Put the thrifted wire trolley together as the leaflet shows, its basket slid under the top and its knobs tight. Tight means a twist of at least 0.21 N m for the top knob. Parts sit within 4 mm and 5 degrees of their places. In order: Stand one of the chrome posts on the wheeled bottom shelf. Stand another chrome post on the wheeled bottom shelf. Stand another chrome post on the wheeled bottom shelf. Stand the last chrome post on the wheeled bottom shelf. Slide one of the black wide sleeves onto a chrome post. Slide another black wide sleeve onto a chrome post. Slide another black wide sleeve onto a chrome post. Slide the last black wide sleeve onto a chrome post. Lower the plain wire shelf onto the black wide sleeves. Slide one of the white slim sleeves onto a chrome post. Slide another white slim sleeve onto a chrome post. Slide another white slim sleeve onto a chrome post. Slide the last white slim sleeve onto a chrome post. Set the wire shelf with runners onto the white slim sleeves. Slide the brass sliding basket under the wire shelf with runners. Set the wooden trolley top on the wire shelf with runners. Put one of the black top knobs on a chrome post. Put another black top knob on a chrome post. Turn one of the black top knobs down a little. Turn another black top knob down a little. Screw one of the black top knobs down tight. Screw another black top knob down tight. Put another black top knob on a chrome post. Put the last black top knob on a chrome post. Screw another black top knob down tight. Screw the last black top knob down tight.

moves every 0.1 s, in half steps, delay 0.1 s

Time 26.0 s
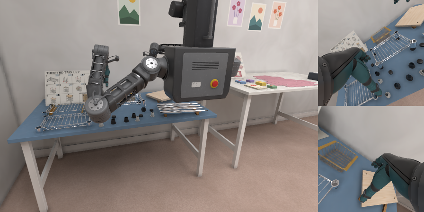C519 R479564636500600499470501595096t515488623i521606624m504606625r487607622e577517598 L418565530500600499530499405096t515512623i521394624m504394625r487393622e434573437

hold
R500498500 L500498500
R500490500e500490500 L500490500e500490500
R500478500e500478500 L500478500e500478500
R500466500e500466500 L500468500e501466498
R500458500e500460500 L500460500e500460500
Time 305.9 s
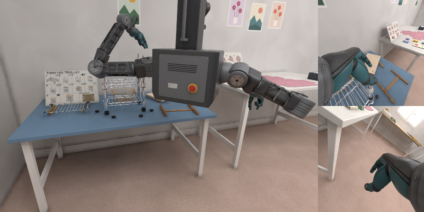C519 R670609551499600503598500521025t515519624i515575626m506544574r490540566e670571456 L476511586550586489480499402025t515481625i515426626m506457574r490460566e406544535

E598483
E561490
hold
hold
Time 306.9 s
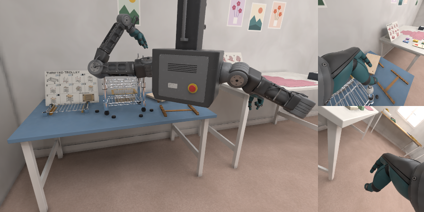C519 R670609551499600503598500521025t515519624i515575626m506544574r490540566e670571456 L476511586550586489480499402025t515481625i515426626m506457574r490460566e406544535

Le497476455
Le496468438
Le498466437
Le503460438
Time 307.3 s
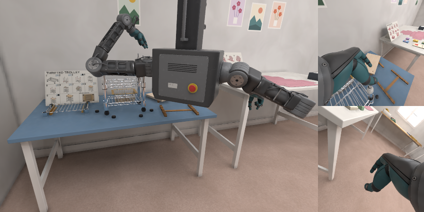C519 R670609551499600503598500521025t515519624i515575626m506544574r490540566e670571456 L476511586549586489480499402025t515481625i515426626m506457574r490460566e405540528

Le508458437
L503500500e511454427
Le517446425
Le519452438
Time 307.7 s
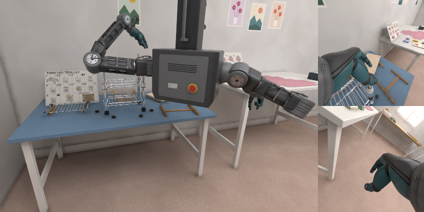C519 R670609551499600503598500521025t515519624i515575626m506544574r490540566e670571456 L476511586549586489480499402025t515481625i515426626m506457574r490460566e406532515

hold
Le507488482
hold
hold
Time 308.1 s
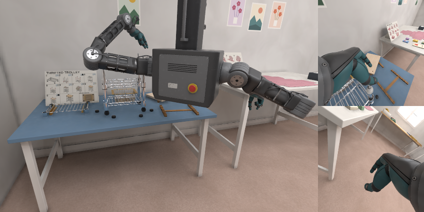C519 R670609551499600503598500521025t515519624i515575626m506544574r490540566e670571456 L476511586549586489480499402025t515481625i515426626m506457574r490460566e409525507

hold
Li500498500m500500501
Lt500507501i501490501m499499512r500501505
Lt500518501i501481501m498490532r499498526
Lt500526499i504475499m498462547r498471551
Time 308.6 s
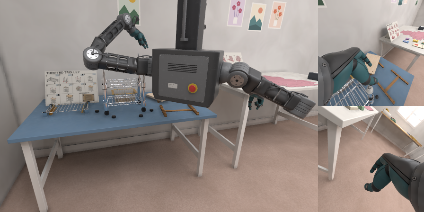C519 R670609551499600503598500521025t515519624i515575626m506544574r490540566e670571456 L476511586550586489480499402032t515485626i516419626m506457581r490461569e409525506

Lt500524497i502480497m498441537r498443549
Li504487497m500448518r499442528
Lm501474502r500465507
Lm500490500r500484498
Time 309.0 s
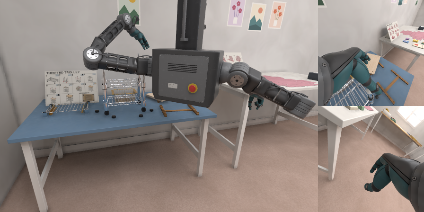C519 R670609551499600503598500521025t515519624i515575626m506544574r490540566e670571456 L476511586550586489480499402096t515511623i519395624m504399626r488406623e409525506

Lr500490498
hold
hold
hold
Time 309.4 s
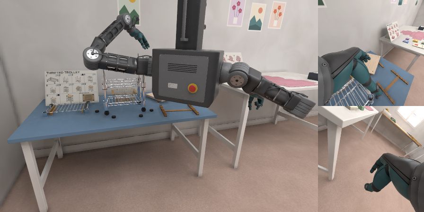C519 R670609551499600503598500521025t515519624i515575626m506544574r490540566e670571456 L476511586550586489480499402096t515512623i521394624m504394626r488393621e409525506

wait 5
L480496503500498500500t500490502i500510502m500508500r500509500e497510510
L456492505498494501500m500512500r500513500e491526522
L420486510497490502500t500492501m500511500e487540530
L392482513498486504500t500496500i500505500m500504500e493528518
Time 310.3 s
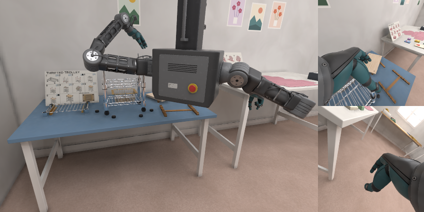C519 R670609551499600503598500521025t515519624i515575626m506544574r490540566e670571456 L470510587550586490482499402086t515504625i521403626m504403626r488403621e408528508

L371478514496484505500t500497500m500503500
L362476513496482505500t500498500i501500500m500501500
L361476514495482504500t500493501i500502501m500503500
L360476517496482505500t500499500i500501500m500500499
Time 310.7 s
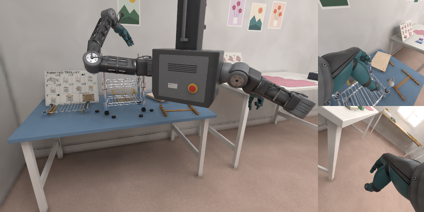C519 R670609551499600503598500521025t515519624i515575626m506544574r490540566e670571456 L445506590549587493494496400079t515500625i521406626m504406626r488406621e407531510

L360476517495482506500t500496500i500504500m500501500
L360476517495482506500t500493500i500505500m500502500e506452505
L360476517496482505500t500501500i500498500m500501500e507446510
L359474515496480505500t500504500i500497500m500499500
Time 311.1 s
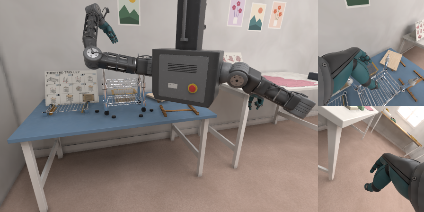C519 R670609551499600503598500521025t515519624i515575626m506544574r490540566e670571456 L417501593547588496506492400069t515494625i521410626m504408625r488406621e408525511

L360476517496480505500t500506499i500497499
L362478518496482505500
L363484517495482506500
L369494515495478506500
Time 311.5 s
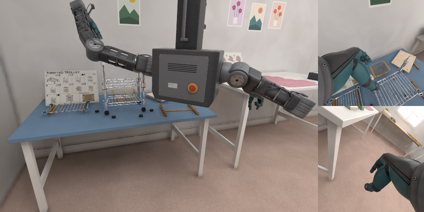C519 R670609551499600503598500521025t515519624i515575626m506544574r490540566e670571456 L389496596545589500519490402077t515499624i521407625m504407625r488406621e409514519

L383524507494472509500
L397558499493464510500e501500502
L411590491491458512500e488532467
L420608487488454511500e486550448
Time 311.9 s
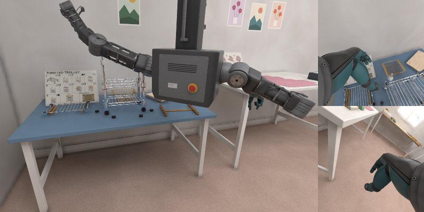C519 R669609551499600503598500521025t515519624i515575626m506544574r490540566e670571456 L366503597540591504539487409078t515500624i521407625m504407625r488406621e411508527

L425616486488454511500e486562448
L425618486490454513500
L426618488490452513500
L426618488488452511500
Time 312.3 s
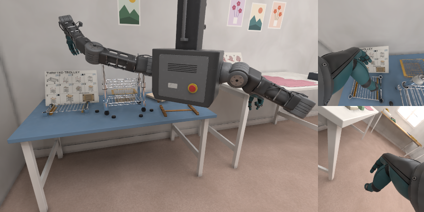C519 R670609551499600503598500521025t515519624i515575626m506544574r490540566e670571456 L351527594531595508566484427078t515500624i521407625m504407625r488406621e408518518

L428620487490452510500
L428620487490454510500
L428620487488454511500
L430620487488452511500
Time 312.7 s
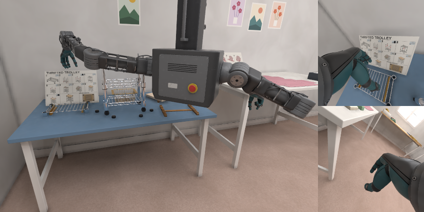C519 R670609551499600503598500521025t515519624i515575626m506544574r490540566e670571456 L336551592522597510587485453078t515500624i521407625m504407625r488406621e407526513

L445624486488450511500
L459630485488448511500
L472636486487448512500e498502514
L479638486487448512500e496498528
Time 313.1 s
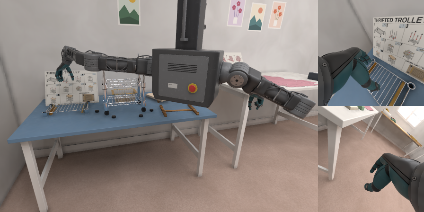C519 R670609551499600503598500521025t515519624i515575626m506544574r490540566e670571456 L325576588512599507599489486078t515500624i521407625m504407625r488406621e406530514

L483634488488450511500e496510538
L485624486490452510500
L488598491492462509500
L492566493493474508500
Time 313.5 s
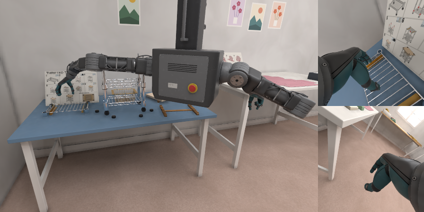C519 R670609551499600503598500521025t515519624i515575626m506544574r490540566e670571456 L322602585503600502598497520078t515500624i521407625m504407625r488406621e405532521

L495532496
L499510498498496501500
hold
hold
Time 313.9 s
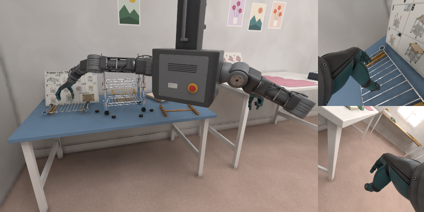C519 R670609551499600503598500521025t515519624i515575626m506544574r490540566e670571456 L321608584500600500596500528078t515500624i521407625m504407625r488406621e405535526

L500500500
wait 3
L499510498
L499522498
L499540496
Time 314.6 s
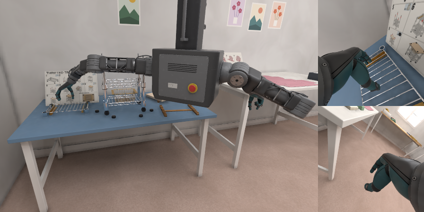C519 R669609551499600503598500521025t515519624i515575626m506544574r490540566e670571456 L321610584500600500596500528078t515500624i521407625m504407625r488406621e405535527

L498554494
L497558492
L498554494
L499542496
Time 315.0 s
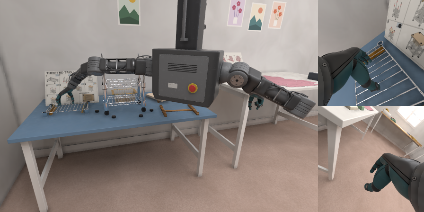C519 R670609551499600503598500521025t515519624i515575626m506544574r490540566e670571456 L320620583500600500596500528078t515500624i521407625m504407625r488406621e405539529

L499532498
L499520498
L500514500
hold
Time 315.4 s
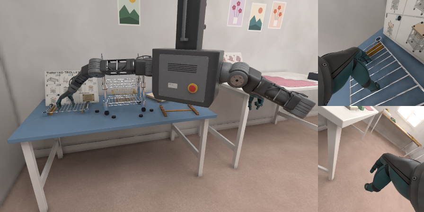C519 R670609551499600503598500521025t515519624i515575626m506544574r490540566e670571456 L320626583500600500596500528077t515499624i521407625m504408625r488406621e405541531

hold
Lm501498500
hold
Lm501497500
Lt500494500i500506500m500505500r500506500
hold
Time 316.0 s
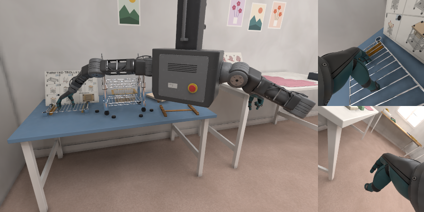C519 R670609551499600503598500521025t515519624i515575626m506544574r490540566e670571456 L320626583499600500596501528077t515499624i521407625m504409625r488406621e405541531

Lt500494500i500506500r500506500
Lt500494500i500506500m500505500r500505500
Lt500499500i500501500m500500501r500506500
Lt500492500i500505500m500502500r500501500
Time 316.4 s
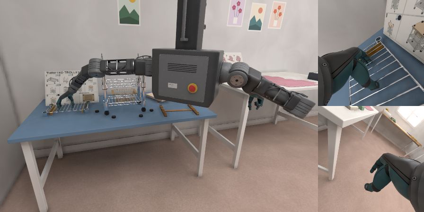C519 R669609551499600503598500521025t515519624i515575626m506544574r490540566e670571456 L320626583499600500596501528066t515494624i521413625m504414625r488412621e405542531

Lt500484499i500509500m500503499r500502500
Lt501477499i500513500m500505499r500503500
Lt501479499
Lt501479498i499515499m500507499r500504500
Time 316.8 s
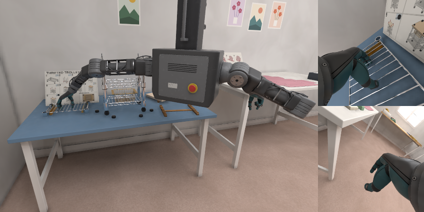C519 R670609551499600503598500521025t515519624i515575626m506544574r490540566e670571456 L320626583500600500596500527062t516491624i521414625m504415625r488412621e405542531

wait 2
L498496501
hold
L498494501
L498490501
L498476501
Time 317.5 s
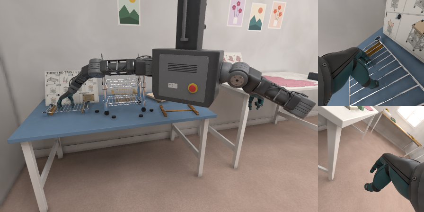C519 R670609551499600503598500521025t515519624i515575626m506544574r490540566e670571456 L321626583500600500596500527061t516491624i521415625m504417625r488413621e405542531

L497456500
L497436500t500479497m500503500r500504500
L497418500
L500418500
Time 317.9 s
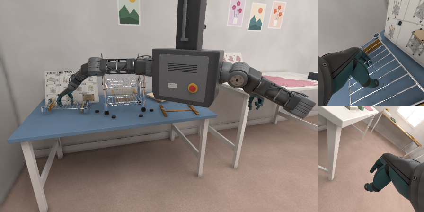C519 R670609551499600503598500521025t515519624i515575626m506544574r490540566e670571456 L320619583500600500596500528056t515489624i520416625m504420624r488415621e405539529

L499436498t500481498i500513500m500500501r500504500
L500462500
hold
Lm500502499
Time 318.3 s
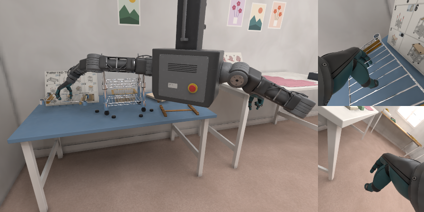C519 R670609551499600503598500521025t515519624i515575626m506544574r490540566e670571456 L320607582500600500596500528057t515489624i521416625m504420625r488416621e405534525

L498498501
hold
hold
hold
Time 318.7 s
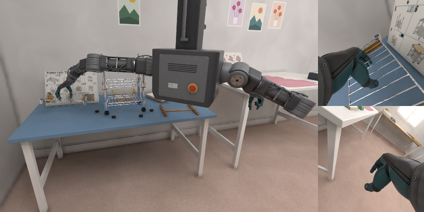C519 R670609551499600503598500521025t515519624i515575626m506544574r490540566e670571456 L320606582500600500596500528056t515490624i521416625m504421624r488416621e405533525

L498498501
L497498502
hold
hold
hold
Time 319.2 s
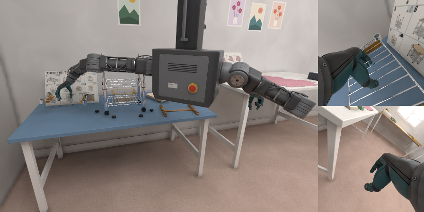C519 R670609551499600503598500521025t515519624i515575626m506544574r490540566e670571456 L320606583500600500596500528056t515490624i521416625m504421624r488416621e405534525

Lt502480497m500499500
R498496501 L497492500
R498490501e500490500 L497484500e500490497
R498480501e500480500 L497476500e500480497
R500472500e500468500 L500468500e500470497
R500466500e500462500 L500462500e500464500
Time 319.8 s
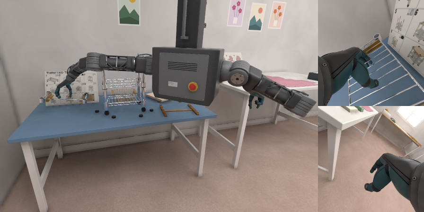C519 R670606551500600503598500521025t515519624i515575626m506544574r490540566e670569456 L320604583500600500596500528056t515489624i521416625m504420624r488416621e405532525

R498456501e500456500 L498454501e500456500
R498450501e500452500 L498446501e500452500
R498442501e501452502 L500440503e500448497
R498446501e501454502 L498442501e500450497
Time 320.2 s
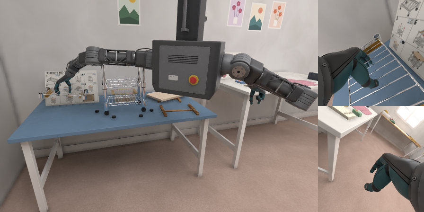C519 R670597551499600503598500521025t515519624i515575626m506544574r490540566e670561456 L320594583500600500596500528056t515489624i521416625m504420624r488416621e405524525

R498452501e500454500 L500448500e500452500
R498454501e500452500 L498450501e500452500
R500454500e500452500 L498450501e500452500
R500452500e500454500 L498450501e500452500
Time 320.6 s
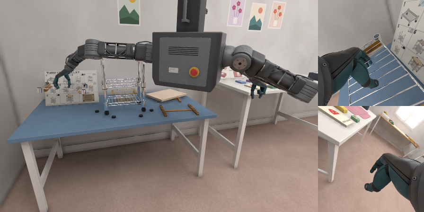C519 R670587551499600503598500521025t515519624i515575626m506544574r490540566e670551457 L320584583500600500596500528056t515489624i521416625m504420624r488416621e405514525

R497454500e500454500 L500448500e500452497
R497456500e500454500 L500450500e500452497
R498458501e500456500 L498454501e500456500
R500456500e500456500 L498454501e500456500
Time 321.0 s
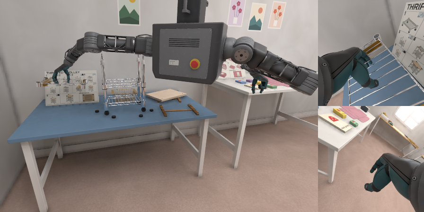C519 R670578551500600502598500521025t515519624i515575626m506544574r490540566e670542457 L320575583500600500596500528056t515489624i521416625m504420624r488416621e405505525

R498454501e500456500 L498452501e500456500
R498456501e500456500 L499452498e500454500
R498456501e500456500 L497452500e500454500
R500456500e500454500 L498452501e500454500
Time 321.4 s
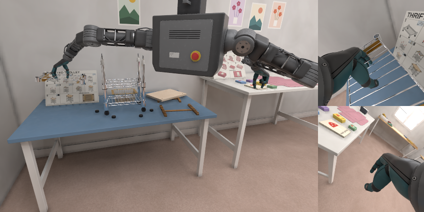C519 R670569551500600502598500521025t515519624i515575626m506544574r490540566e670533457 L320566583500600500596500528056t515489624i521416625m504420624r488416621e405496525

R500456500e500454500 L500452503e500454500
R500456500e500454500 L500452500e500454497
R498458501e500456500 L499452498e499454498
R498456501e500456500 L497452500e500454500
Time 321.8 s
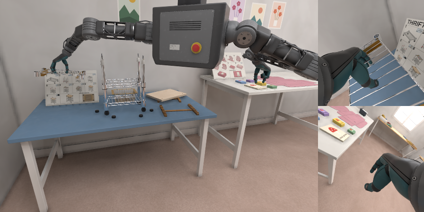C519 R670560551500600502598500521025t515519624i515575626m506544574r490540566e670524457 L320557583500600500596500528056t515489624i521416625m504420624r488416621e405487525

R498454501e500456500 L498452501e500454500
R500452500e500454500 L500450503e500454500
R498454501e500454500 L500450500e500454497
R497456500e500454500 L500450500e500452500
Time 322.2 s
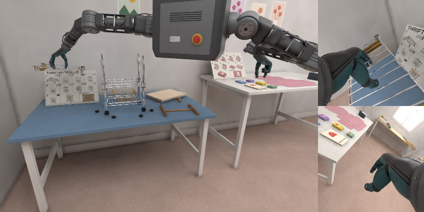C519 R670551551500600503598500521025t515519624i515575626m506544574r490540566e670515457 L320548583500600500596500528056t515489624i521416625m504420624r488416621e405478525

R498458501e500454500 L497452500t500481498m500500501e500454500
R500454500e500454500 L498452501e500454500
R500456500e500454500 L498452501m500502500e500454500
R500454500e500456500 L500452500e500452500
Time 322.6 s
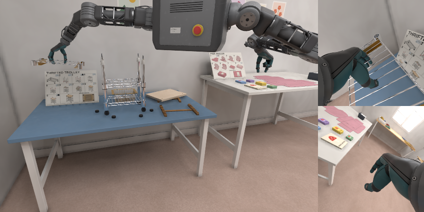C519 R670542551500600503598500521025t515519624i515575626m506544574r490540566e670506457 L320539583500600500596500528057t515489624i521416625m504420625r488416621e405469525

R498458501e500456500 L498452501e500456500
R498458501e500456500 L498454501e500456500
R498464501e499456498 L498460501e500458500
R500472500e499462498 L500468500e500462500
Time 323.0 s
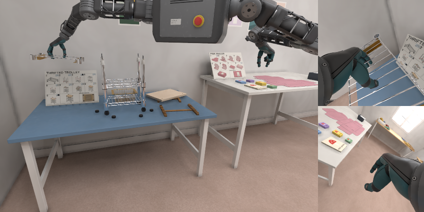C519 R670533551500600503598500521025t515519624i515575626m506544574r490540566e670497457 L320530583500600500596500528056t515490624i521416625m504421625r488416621e405460525

R499482498e499474498 L500478500e500474500
R499490498e499488498 L500486500e500488500
Le500494500
R498498501 L497494500
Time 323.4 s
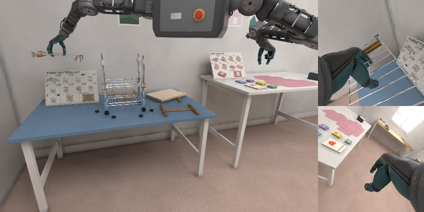C519 R670530551499600503598500521025t515519624i515575626m506544574r490540566e670492456 L320527583500600500596500528056t515490624i521416625m504421625r488416621e405455525

hold
hold
hold
L514488505
L530478510
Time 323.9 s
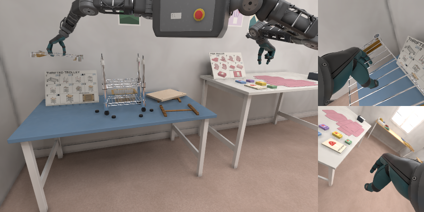C519 R670530551499600503598500521025t515519624i515575626m506544574r490540566e670492456 L320527583500600500596500528056t515490624i521416625m504421625r488416621e405454525

L554464519
L572452526
L588442531
L597440533
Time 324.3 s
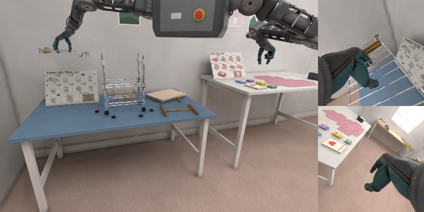C519 R670530551500600502598500521025t515519624i515575626m506544574r490540566e670492456 L332520587499600500596501528056t515490624i521416625m504421625r488416621e406450521

L600438533t502480498m500500499
L600438533
L598438534
L599440536
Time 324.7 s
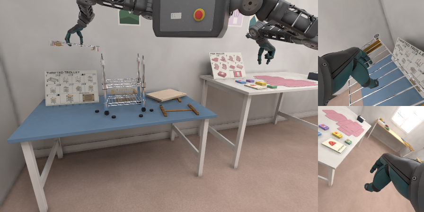C519 R670530551500600502598500521025t515519624i515575626m506544574r490540566e670492456 L352509593499600500596501528056t515489624i521416625m504421624r488416621e407444516

L599440536e501494504
L600440533e500496510
L600446533
L598456531
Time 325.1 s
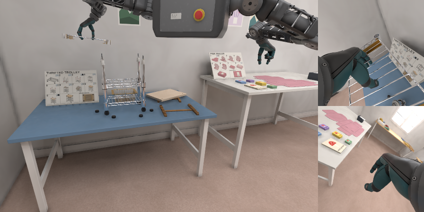C519 R670530551500600502598500521025t515519624i515575626m506544574r490540566e670492456 L371497600499600501596501528056t516489624i521416625m504421624r488416621e408441516

L595484527
L593516521
L590550513
L589568509
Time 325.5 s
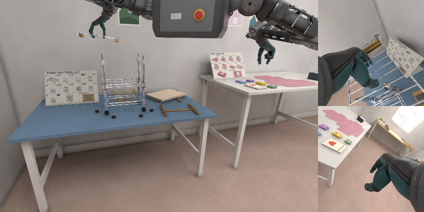C519 R670530551500600502598500521025t515519624i515575626m506544574r490540566e670492456 L390497605499600501596501528056t516489624i521416625m504421624r488416621e407441520

L586574505499500498500
L587570500t500480498m500500501
L589554486e498516527
L592534469e498508511
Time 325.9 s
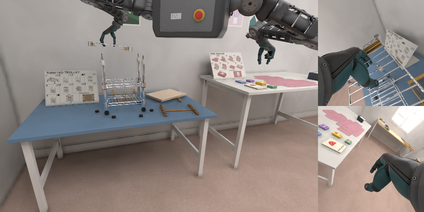C519 R670530551500600502598500521025t515519624i515575626m506544574r490540566e670492456 L408511605499600500596500528056t515489624i521416625m504420625r488416621e406443527

L589512456e504486505
L582498449e507466500
L564492455e509464498
L544492469e507480502
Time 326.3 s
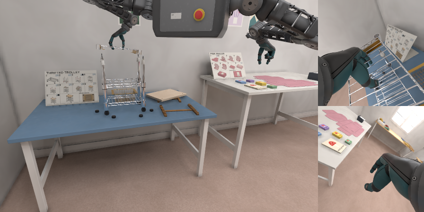C519 R670530551499600502598500521025t515519624i515575626m506544574r490540566e670492456 L425514597499600501596500528057t515490624i521416625m504420625r488416621e407441528

L522494486e503492500
hold
hold
hold
hold
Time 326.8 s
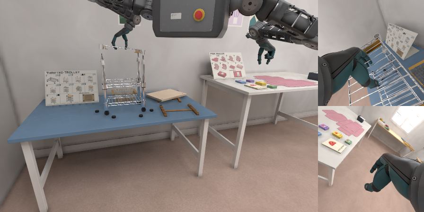C519 R670530551499600503598500521025t515519624i515575626m506544574r490540566e670492456 L430514594500600500596500528056t515489624i521416625m504420625r488416621e408438528

L498504497502500493500
L496512495506500488500
L495522494509500486500
L494530495509500486500
